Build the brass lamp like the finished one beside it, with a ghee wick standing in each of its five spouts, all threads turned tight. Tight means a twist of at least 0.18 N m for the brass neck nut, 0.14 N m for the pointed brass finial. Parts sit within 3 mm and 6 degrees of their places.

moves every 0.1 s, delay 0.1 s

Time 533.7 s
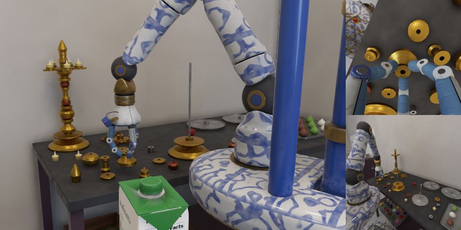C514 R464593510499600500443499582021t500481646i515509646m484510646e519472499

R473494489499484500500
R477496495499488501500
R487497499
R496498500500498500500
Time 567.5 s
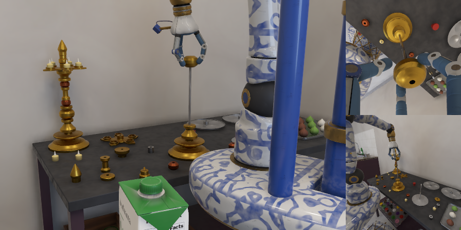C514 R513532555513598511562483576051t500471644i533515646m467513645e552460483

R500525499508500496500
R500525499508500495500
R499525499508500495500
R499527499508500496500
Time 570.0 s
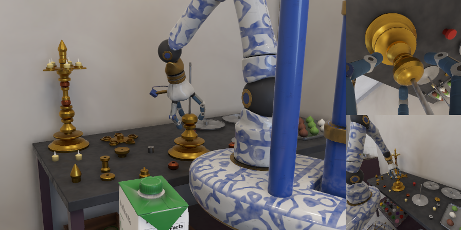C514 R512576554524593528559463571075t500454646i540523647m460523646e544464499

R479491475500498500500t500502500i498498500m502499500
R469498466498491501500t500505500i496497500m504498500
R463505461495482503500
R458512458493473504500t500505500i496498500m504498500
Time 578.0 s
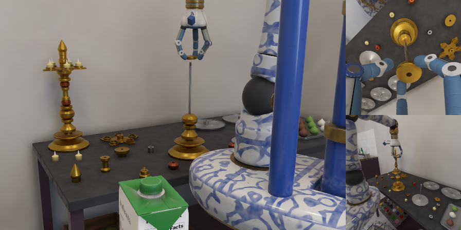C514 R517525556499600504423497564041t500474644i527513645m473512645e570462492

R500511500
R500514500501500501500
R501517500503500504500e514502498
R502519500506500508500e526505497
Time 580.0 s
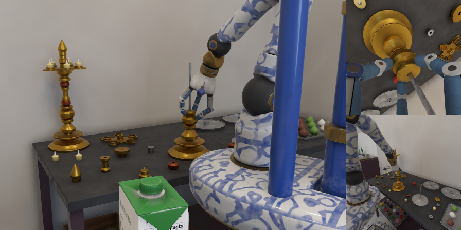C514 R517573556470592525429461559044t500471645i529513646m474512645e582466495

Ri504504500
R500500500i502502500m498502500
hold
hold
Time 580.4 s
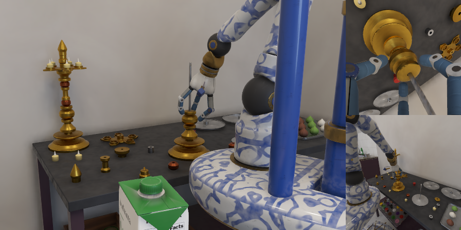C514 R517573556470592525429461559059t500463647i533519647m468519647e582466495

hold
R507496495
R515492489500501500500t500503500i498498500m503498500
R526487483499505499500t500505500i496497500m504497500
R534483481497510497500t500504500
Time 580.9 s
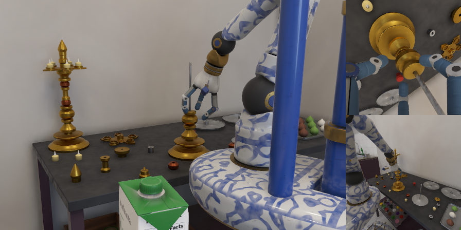C514 R522571553470592526430461560056t500464647i532518647m469518647e586466491

R537484485495518496500t500503499i496498499m504497499e528510468
R537490493494524495500t500501500i499499500m501499500e520509483
R532506506492527494500e501500504
R527521517491527495500e473488520
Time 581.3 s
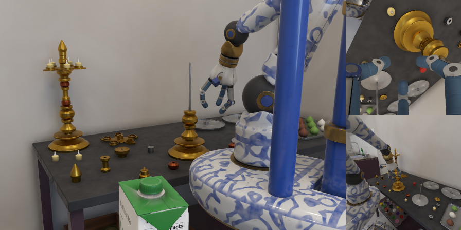C514 R539567548485596525452471583048t500468646i528516646m472516647e597470479

R521529523491526496500e454483529
R520530525492526497500e456488536
R521530527493525497500e476500545
R522532529492526498500
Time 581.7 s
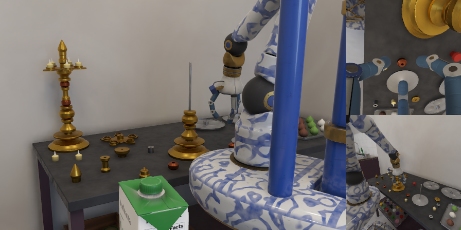C514 R548578557496599516482483597049t500468646i529516646m472516647e584465490

R521532528492526499500
R516526521494520499500
R511517513496513499500
R505508506
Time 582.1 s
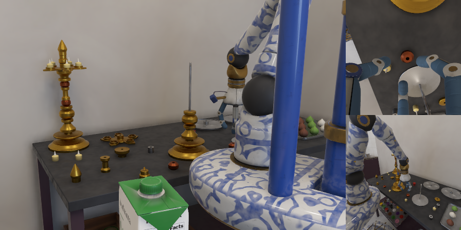C514 R556590566500600506514494599049t500468646i529516646m472516647e585472510

R501502503500502499500
R500500500
hold
R500502500
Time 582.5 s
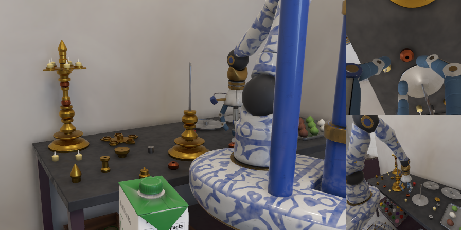C514 R556592567501600505517495598049t500468646i529516646m472516647e585473513

R499510500
R498520500
R498528499
R498529499e500513521
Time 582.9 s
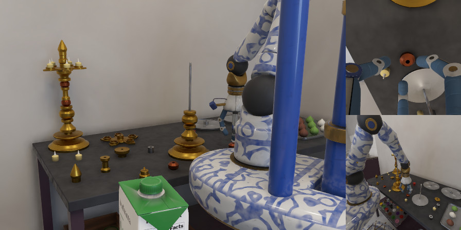C514 R556599567501600505517495598049t500468646i529516646m472516647e585476518

R499523499e500512516
R500516500t500504500i497499500m504498500e499508511
R500508500t500509500i492496500m509495500e499504506
R500503500t500511500i490495500m510495500
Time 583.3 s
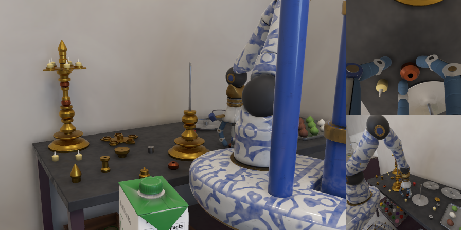C514 R556607567501600505517495598045t500470646i527515646m474515647e585480523

R500501500t500503499i496498499m504498498
Rt500503498i493496497m507496496
Rt500505497i490494495m510494495
Rm510495496
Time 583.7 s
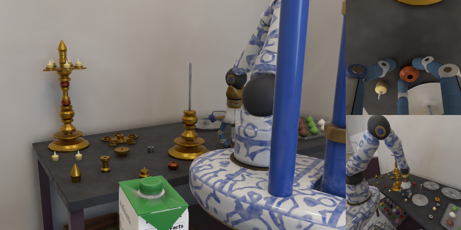C514 R556607567501600505517495598031t500478645i522512646m478511646e585480524

Rt500503499
Ri491498497
hold
hold
hold
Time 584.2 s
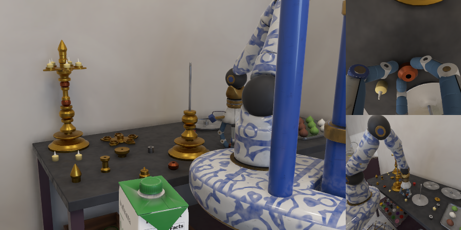C514 R556607567501600505517495598027t500482644i522509645m479508645e585480524

R500498500
R500491500
R500482500
R499471499
R497462497
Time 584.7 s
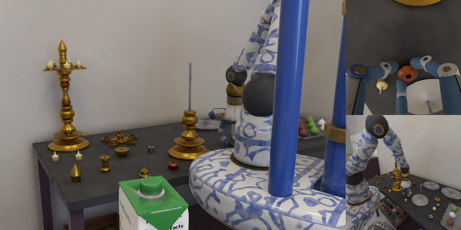C514 R556604567501600505517495598027t500482644i522509645m479508645e585478521

R492457494e495480468
R487456491e490480466
R485454489500500500500e484480463
R484452488e478480461
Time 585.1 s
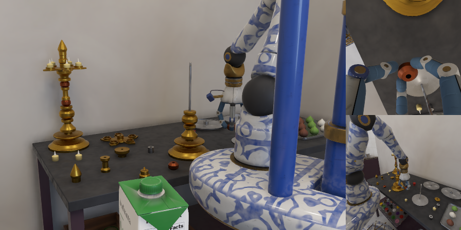C514 R553586565501600506517494598027t500482644i522509645m479508645e582470508

R483452488500500500500e473482460
R482453488e471486461
R483456488e492494471
R484457489e517501482
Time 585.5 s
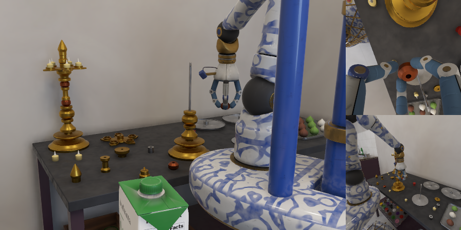C514 R545565560502600507517493598027t500482644i522509645m479508645e570462490

R486454489e527504488
R484451488e526505492
R483451488500500500500e525506499
R483452488e523507506
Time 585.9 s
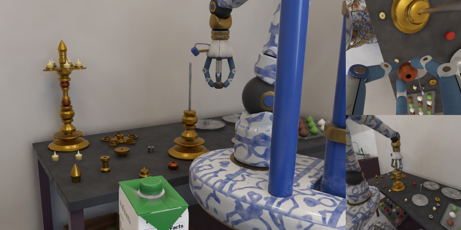C514 R538546555501600507517493598027t500482644i522509645m479508645e579463484

R482455490e511504507
R480459493e495499504
R474470502500500500500e478494504
R469484510e463491504
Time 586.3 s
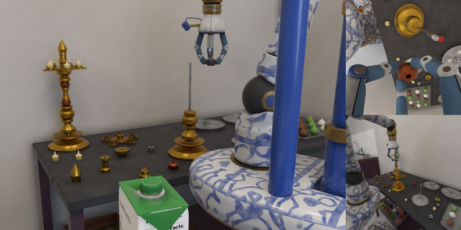C514 R530526551501600507517493598027t500482644i522509645m479508645e583464486

R471493513
R478497511
R488499507
hold
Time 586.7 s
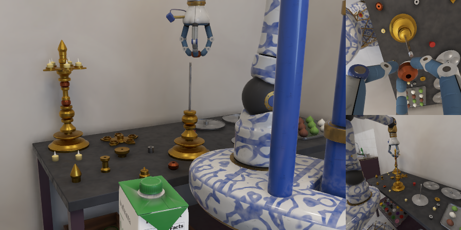C514 R518522555502600507517493598027t500482644i522509645m479508645e567461487

hold
hold
hold
hold
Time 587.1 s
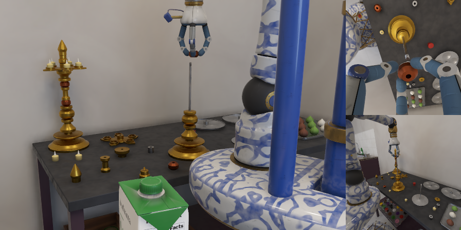C514 R517522556502600507517493598027t500482644i522509645m479508645e565461487

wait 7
R495502500501500501500
R491505499502500501500
R493507499
R497508499
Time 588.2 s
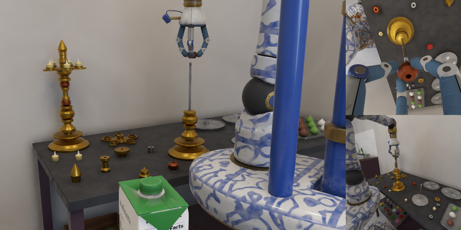C514 R515523556501600508517492598027t500482644i522509645m479508645e565461487

R499510500
R500511500
R500515500
R501519500502500500500
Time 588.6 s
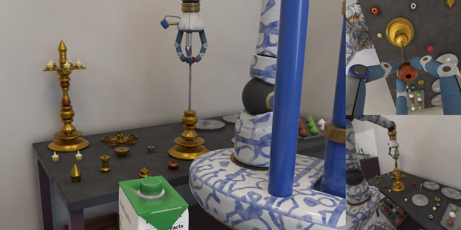C514 R515528556501600509517491598027t500482644i522509645m479508645e565461487

R500522499506500499500
R500522498511500498500e513501497
R500524498514500497500
R500526498515500497500
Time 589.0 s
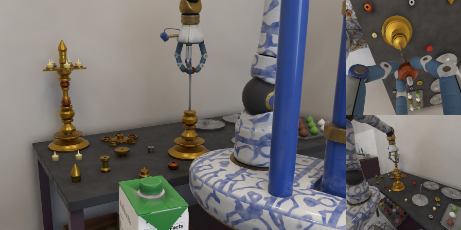C514 R515537556503599517517483597026t500482644i522509645m479508645e568461487

R500527499515500498500m509499497e509502501
R500528499514500498500e505501503
R500535499509500499500e491499503
R500541499
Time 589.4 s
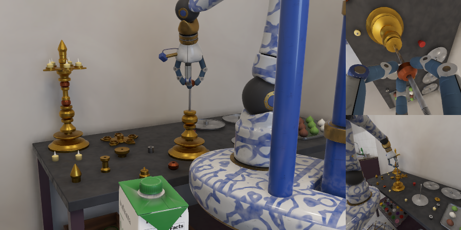C514 R515549556507592538516462591026t500482644i522508645m479507645e571461486

R500537499
R500529499500500500500
R500520500
R500513500
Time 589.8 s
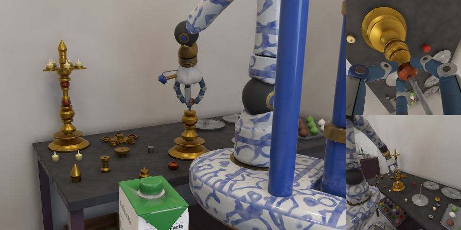C514 R514565555507591541515459590026t500482644i522509645m479507645e559460485

R500506500t500496501i494501498m505501498
R500502500t500490502i501504500m498505500
Rt500485503i505507501m493508501
Rt500485504i506507501m493508502
